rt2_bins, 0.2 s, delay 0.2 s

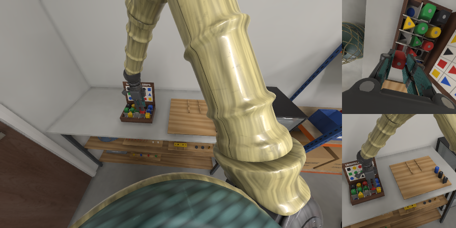R 733 -80 143, 1 -1 -100, 88 -47 2, 30. Base. Head -24 46. Camera 125 -32 661, 64 -28 -72, -41 -91 0

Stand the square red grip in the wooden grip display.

0 129 129 125 128 128 128 254 128 128 128 128 128
